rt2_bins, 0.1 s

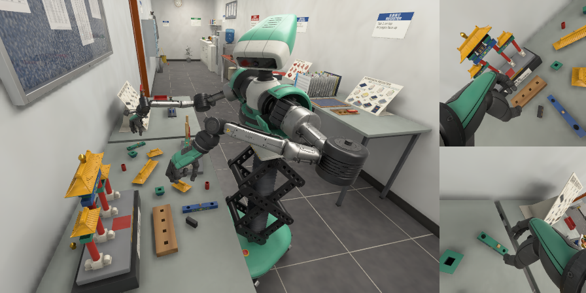R 655 -356 99, -2 0 -100, 63 -78 -1, 43, tips 15 18 124, 24 76 125, 6 76 125, -10 40 66, -21 39 59. L 418 294 224, 0 0 -100, -100 10 0, 37, tips 15 -21 124, 24 -72 125, 7 -73 126, -10 -41 66, -21 -39 59. Base. Camera 437 865 672, -20 -84 -50, -98 22 3

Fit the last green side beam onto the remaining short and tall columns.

0 132 129 119 127 127 124 142 128 128 128 128 128 128 128 128 128 128 128 128 128 128 128 128 128 128 128 128 128 158 128 128 128 128 128 128 128 128 128 128 128 128 128 128 128 128 128 128
